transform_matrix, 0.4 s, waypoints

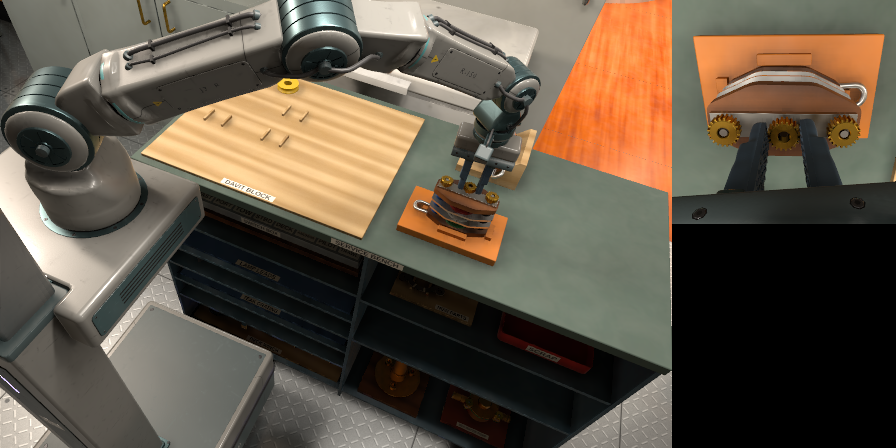R 428 -566 934, 0 0 -100, -5 100 0, 24. Base. Camera -315 -535 1585, 62 20 -76, 38 -92 7
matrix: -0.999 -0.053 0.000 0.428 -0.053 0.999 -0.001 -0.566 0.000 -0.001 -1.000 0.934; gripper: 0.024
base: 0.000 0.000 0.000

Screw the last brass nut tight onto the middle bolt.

matrix: -0.663 0.749 -0.002 0.428 0.749 0.663 -0.001 -0.566 0.000 -0.002 -1.000 0.934; gripper: 0.001
